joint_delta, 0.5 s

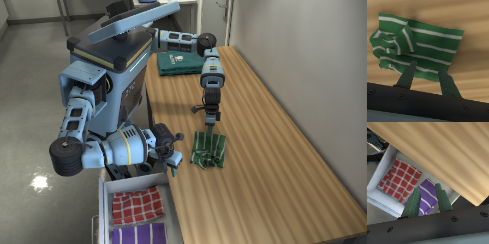R joints 96 74 -88 121 87 -78 -34, 393 -337 981, 7 12 -99, 98 -17 5, 31. L joints 103 18 -112 92 -93 67 83, 461 62 885, 1 -1 -100, -14 99 -1, 46. Torso joints 487. Base. Camera 689 -1074 1893, -24 73 -64, 95 31 0

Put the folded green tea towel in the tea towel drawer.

R498499498498499501500500 L492615469579460445487504 T501 B500500500
